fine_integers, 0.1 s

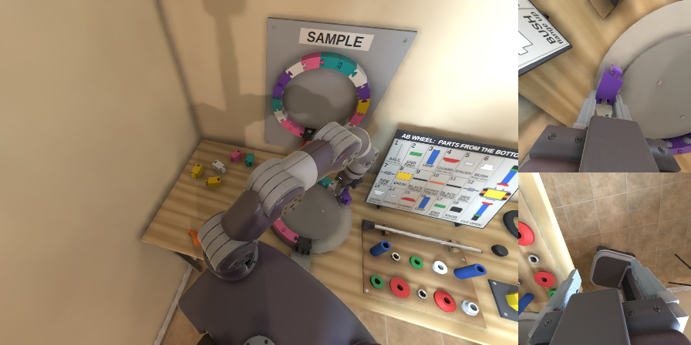R 198 -383 835, 0 0 -100, -90 -43 0, 94. L 549 61 778, 1 -1 -100, -89 46 -1, 32. Base. Head 40 54. Camera -2 46 1495, 45 38 -81, 64 -77 0
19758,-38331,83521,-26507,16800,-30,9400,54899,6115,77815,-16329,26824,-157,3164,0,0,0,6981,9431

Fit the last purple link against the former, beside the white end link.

19767,-38333,83504,-26510,16804,-44,9400,54918,6115,77728,-16335,26830,-141,4664,-4,-1,0,6953,9425
